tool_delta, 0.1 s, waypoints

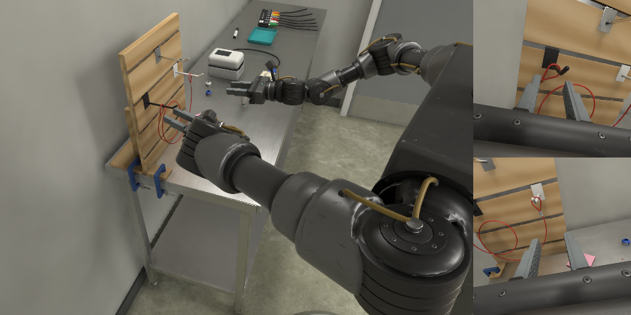R 5 591 1001, -95 14 30, 30 0 95, 36. L -169 579 811, -88 -13 46, 47 0 88, 36. Base. Camera 1652, 2 67 74, 100 -3 0

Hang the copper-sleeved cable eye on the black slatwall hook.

R500500501 L500503480500500500500 B500500500
